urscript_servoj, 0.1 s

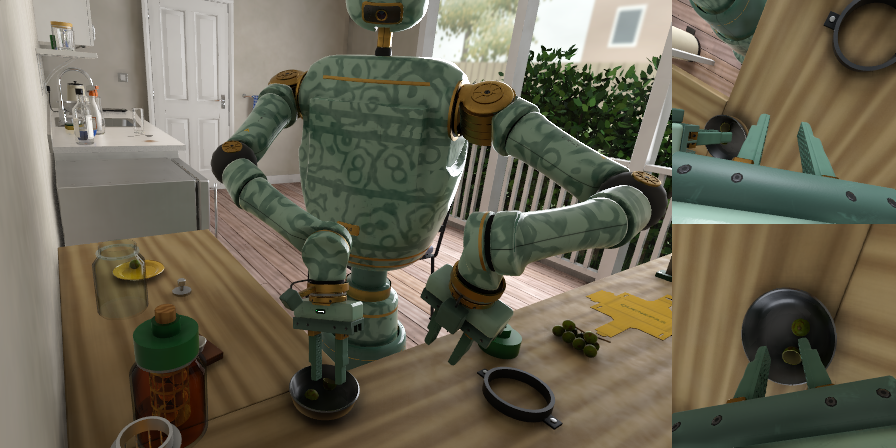R joints 70 -7 -103 70 71 -67 -73, 446 140 843, 27 25 -93, 5 -97 -24, 35. L joints 54 61 -61 101 -125 109 -14, 392 307 936, -24 -24 -94, 21 93 -29, 35. Torso joints 385. Base. Camera 962 420 1304, -83 -46 -32, -50 86 7
servoj([1.2249, -0.1139, -1.8013, 1.2253, 1.2427, -1.1749, -1.2703]) # right
rq_move(174) # right
servoj([0.9465, 1.0590, -1.0653, 1.7573, -2.1839, 1.8974, -0.2476]) # left
rq_move(175) # left
set_torso([0.385])
set_base([0.000, 0.000, 0.0000])

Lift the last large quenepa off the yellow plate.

servoj([1.2785, -0.0813, -1.7981, 1.3115, 1.2876, -1.2234, -1.1967]) # right
